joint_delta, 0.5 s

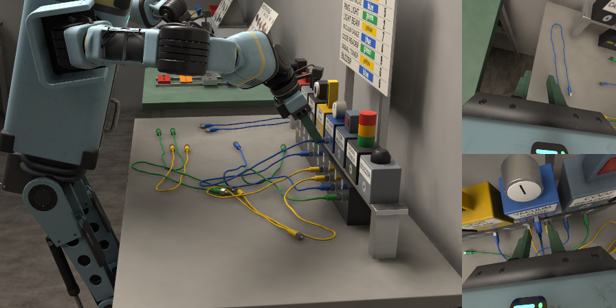R joints 113 50 -109 104 -117 59 63, 581 -266 155, 53 0 -85, 2 -100 1, 33. L joints 114 102 -101 141 -116 65 45, 366 416 195, 56 1 -83, 2 -100 0, 33. Torso joints 488. Base. Camera 247 -1784 649, 8 94 -33, 100 -9 0

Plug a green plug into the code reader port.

R536548513630503548523500 L500500500499501500499500 B500500500
